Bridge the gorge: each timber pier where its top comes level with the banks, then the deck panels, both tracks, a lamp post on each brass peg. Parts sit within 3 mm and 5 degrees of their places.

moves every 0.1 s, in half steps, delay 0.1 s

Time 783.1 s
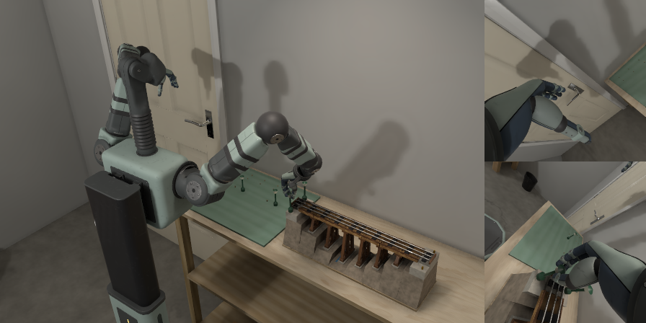C532 R525757605500600499442501582011t511525605i519549606m505549605r491536547e509659548 L410698720499600500440499420080t513510603i518411604m503411605r489410602e397643635

Rt501491499i500512499m500511500r500499504
Rt501492500i501511500m500510500r500499504
Rt500496500i501506500r500499504
Rt500499500r500499504
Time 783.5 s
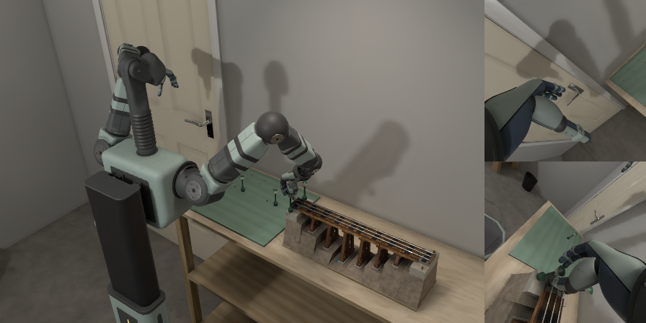C532 R525757605500600499442501582031t512517604i519560605m505560605r491535551e509659548 L410698720499600500440499420080t513510603i518411604m503411605r489410602e397643635

Rr500499504
hold
R498494500
R498474498
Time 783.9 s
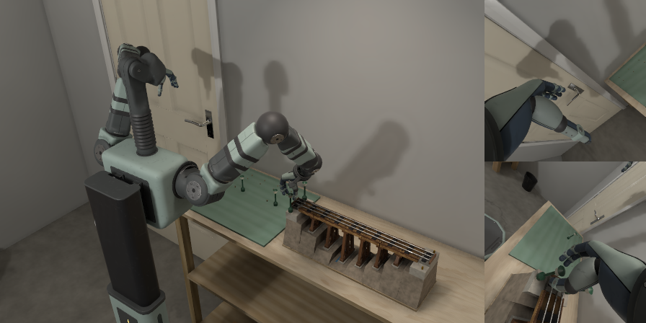C532 R525757605500600499442501582034t512516604i520563605m505562605r491534555e509659548 L410698720499600500440499420080t513510603i518411604m503411605r489410602e397643635

R495454505
R483440523
R470446547
R459482568
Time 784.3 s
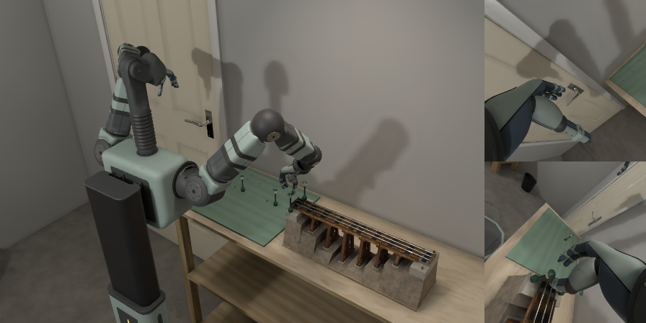C532 R524749607501600500442501582034t512516604i520563605m505562605r491534555e505656547 L410698719499600500440499420080t513510603i518411604m503411605r489410602e397643635

R453520583e519514552
R452538589e525522565
R452540589502500502500e521524576
R451538585
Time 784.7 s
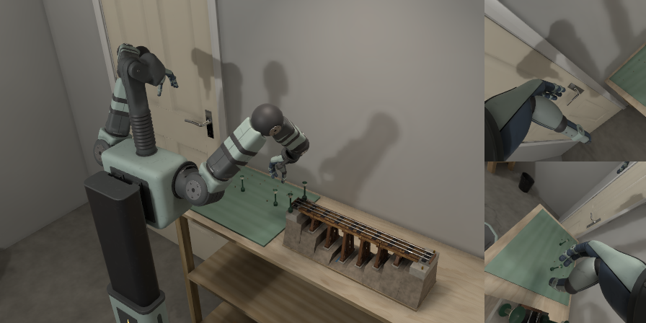C532 R516750623500600499442501581034t512516604i520563605m505562605r491534555e507657557 L410698720499600500440499420080t513510603i518411604m503411605r489410602e397643635

R449538586
R449538586
R451540585
R451540587
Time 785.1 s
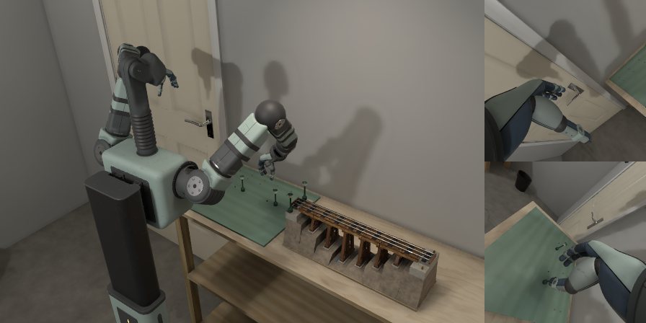C532 R506759642500600499442500581034t512516604i520563605m505562605r491534555e508662574 L410698720499600500440499420080t513510603i518411604m503411605r489410602e397643634

R451540587
R451540587
R451538585502502500500
R451538585
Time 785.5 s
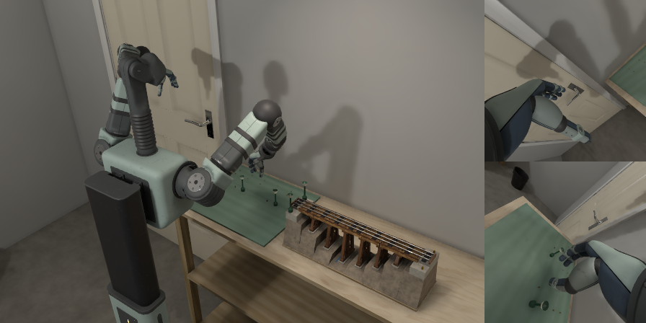C532 R496768661499600499442500581034t512516604i520563605m505562605r491534555e506670592 L410698720499600500440499420080t513510603i518411604m503411605r489410602e397643634

R453540585
R453540585
R455538583
R463534566
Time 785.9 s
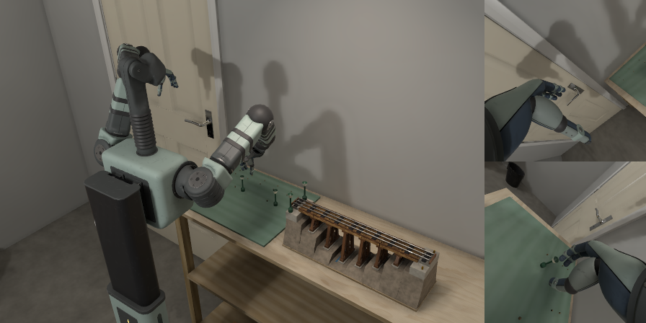C532 R486777680499600500442500582034t512516604i520563605m505562605r491534555e500682608 L409698720499600500440499420080t513510603i518411604m503411605r489410602e397643634

R474530548
R483522526
R493516507
R500510498
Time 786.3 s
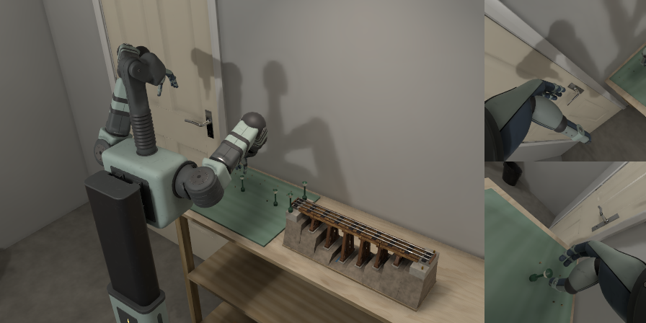C532 R479784692499600500442500581034t512516604i520563605m505562605r491534555e495692616 L409698720499600500440499420080t513510603i518411604m503411605r489410602e397643634

R501506496
hold
hold
hold
hold
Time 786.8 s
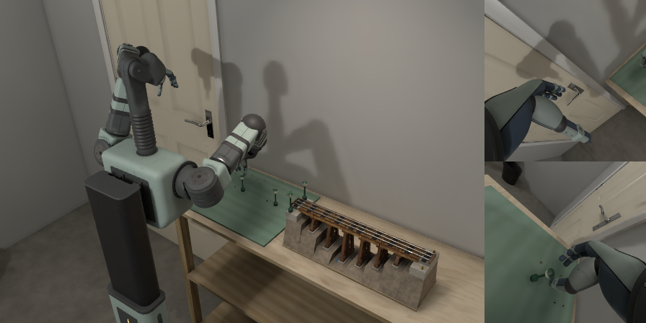C532 R480785692500600500442500582034t512516604i520563605m505562605r491534555e495693616 L409698720499600500440499420080t513510603i518411604m503411605r489410602e397643634

hold
R501498496
hold
R501498496
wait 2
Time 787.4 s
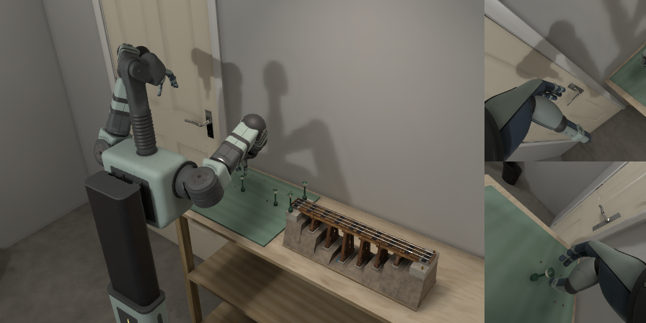C532 R480785692500600500442500582034t512516604i520563605m505562605r491534555e495693616 L409698720499600500440499420080t513510603i518411604m503411605r489410602e397643634

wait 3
R499512496t500504500i500496500m500496500
R499526496t500505500i500495500m500495500
R497532496t500505500i500495500m500495500
R498528498t500504500i500495500m500495500
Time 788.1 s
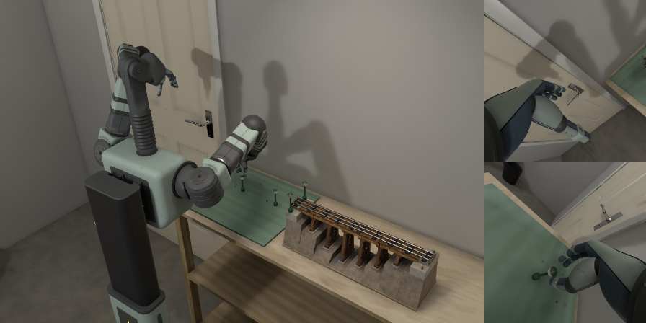C532 R480788691499600500442500581029t512518604i520560605m505559605r491534555e495695617 L409698720499600500440499420080t513510603i518411604m503411605r489410602e397643634

R500520498t500504500i500495500m500495500
R499510496t500504500i500495500m501495500
R499502496t500504500i500495500m501495500
R499500496t500504500i500494500m500495500
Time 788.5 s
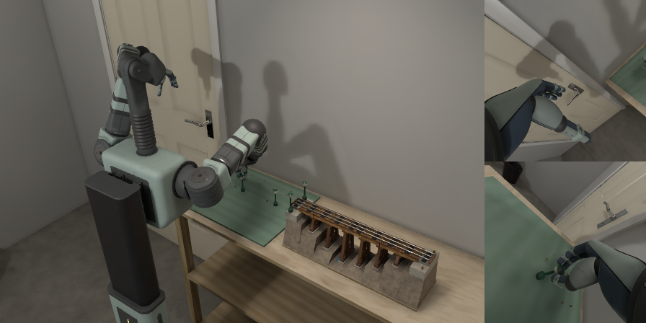C532 R480792692499600500442499581018t513523604i520554605m505553605r491534555e495699618 L409698720499600500440499420080t513510603i518411604m503411605r489410602e397643634

Rt500504500i500494500m500494500
Rt500505500i500494500m500494500
Rt500500499i500495500m500498500
Rt500506498i499498498m500498498
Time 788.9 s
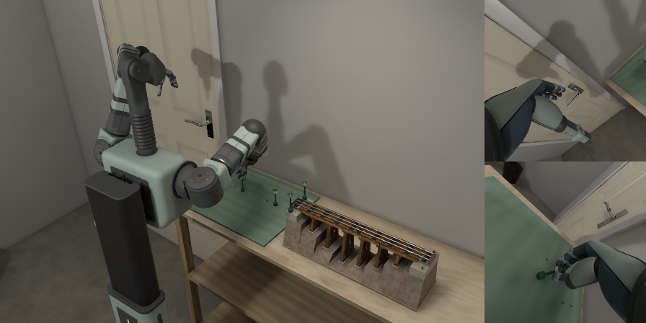C532 R480793691499600500442499581010t513526605i520548606m506548606r491534555e495699618 L409698720499600500440499420080t513510603i518411604m503411605r489410602e397643634

Rt501511497i499497498m499496497r500500498
Rt502515496i498496498m499495497
R500494498t502513496i499495498r500500497
R499474496i499493497m500494497
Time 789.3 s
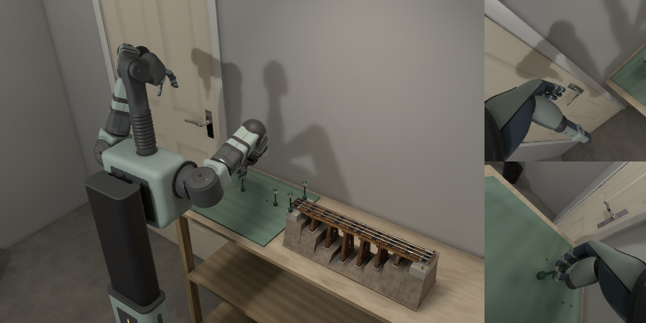C532 R480793691499600500442500581008t513527604i520548605m505548605r491534554e495699618 L409698720499600500440499420080t513510603i518411604m503411605r489410602e397643634

R503452494r500500498
R529436476500504500500i498493498r500500498
R555434456498506500500
R575438443500506500500t501512496i498494498r500500498e547448445
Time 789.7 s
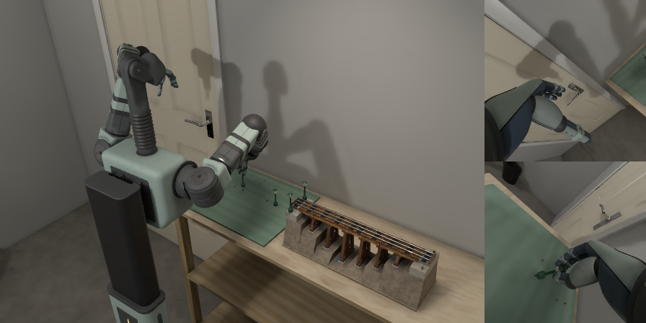C532 R482785690500600500443500582007t513528604i521547605m505548605r491534552e496692615 L409698720499600500440499420080t513510603i518411604m503411605r489410602e397643634

R582444438500506500500
R584446436500508502500r500501498
R582446436500508500500
R578444433500508500500
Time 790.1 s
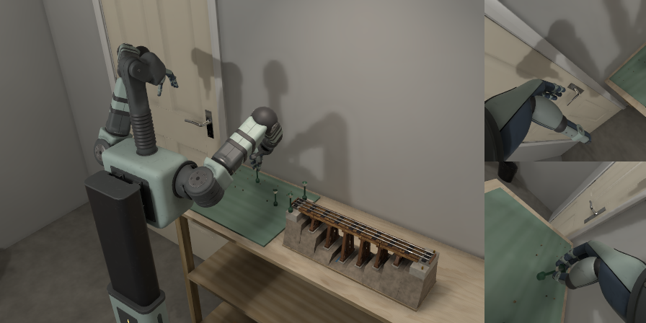C532 R499772677499600500447500585007t513528604i520548605m505548605r491534549e505680602 L410698720499600500440499420080t513510603i518411604m503411605r489410602e397643634

R573442431500508500500r500501498
R569442430498508500500
R571442430498508500500
R569442430500506500500
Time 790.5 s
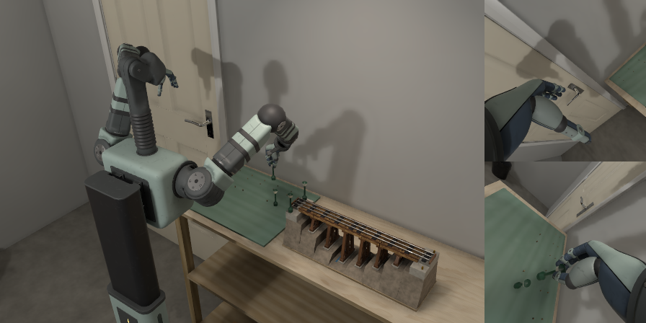C532 R515761663500600500453500588007t513528604i520548605m505548605r491536547e510671587 L410698720499600500440499420080t513510603i518411604m503411605r489410602e397643634

R569440428500506500500
R567440426498508500500
R562440425498508500500
R560440423500508500500
